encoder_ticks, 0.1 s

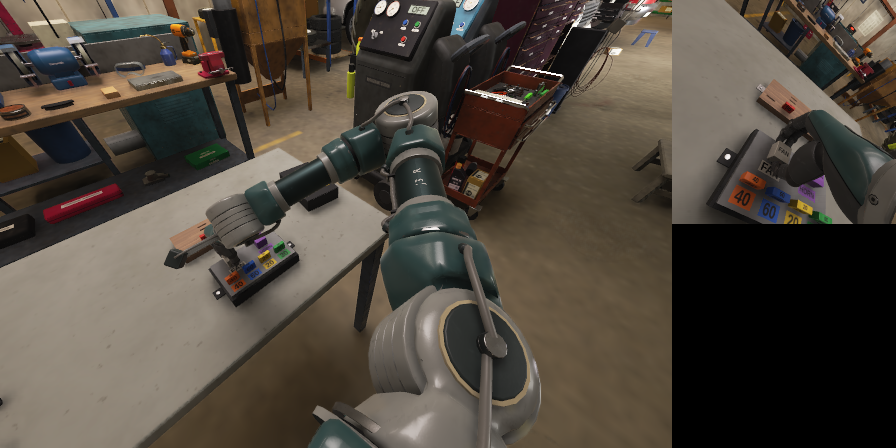R joints 104 63 -120 125 -136 64 -94, 508 -214 61, 4 -1 -100, 98 -17 4, 26, tips 15 26 124, 24 67 126, 6 67 126, -10 42 56, -22 42 51. Torso joints 661. Base. Camera 99 -70 543, 39 -57 -72, -82 -57 0
3232,2768,686,3467,499,2779,981,26,15,26,124,24,67,126,6,67,126,-10,42,56,-22,42,51,661,0,0,2048

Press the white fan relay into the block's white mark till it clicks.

3254,2775,697,3472,532,2792,958,29,15,24,124,24,69,126,6,68,126,-11,42,56,-21,42,51,660,0,0,2048
